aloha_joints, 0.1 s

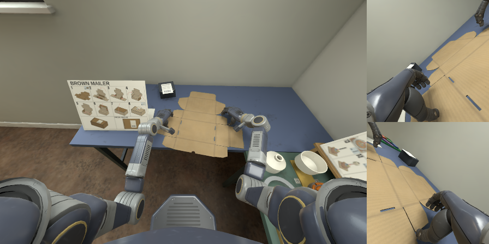R joints 23 24 0 70 49 -58 -61, 610 -277 811, 34 16 -93, 84 40 37, 60, tips 17 7 124, 21 82 125, 4 82 125, -12 83 122, -27 85 109. L joints -15 13 9 85 15 -41 -20, 590 90 814, 35 -12 -93, -88 30 -37, 63, tips 15 -4 124, 21 -82 126, 4 -82 125, -12 -83 122, -28 -85 109. Torso joints 579. Base. Head 0 53. Camera 108 -1 1432, 61 0 -80, 0 -100 0
[-0.264, 0.232, 0.159, 1.481, 0.257, -0.712, -0.342, 0.66, 0.015, -0.004, 0.124, 0.021, -0.082, 0.126, 0.004, -0.082, 0.125, -0.012, -0.083, 0.122, -0.028, -0.085, 0.109, 0.404, 0.424, 0.001, 1.230, 0.852, -1.021, -1.071, 0.63, 0.017, 0.007, 0.124, 0.021, 0.082, 0.125, 0.004, 0.082, 0.125, -0.012, 0.083, 0.122, -0.027, 0.085, 0.109, 0.579, 0.000, 0.000, 0.000, 0.001, 0.918]

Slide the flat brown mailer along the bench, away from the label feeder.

[-0.227, 0.320, 0.147, 1.397, 0.334, -0.740, -0.445, 0.66, 0.014, -0.006, 0.124, 0.021, -0.083, 0.126, 0.004, -0.082, 0.125, -0.012, -0.083, 0.122, -0.028, -0.085, 0.109, 0.396, 0.415, 0.005, 1.249, 0.829, -0.994, -1.028, 0.67, 0.024, 0.003, 0.125, 0.021, 0.082, 0.125, 0.004, 0.083, 0.125, -0.012, 0.084, 0.122, -0.027, 0.084, 0.110, 0.579, 0.000, 0.000, 0.000, 0.002, 0.918]
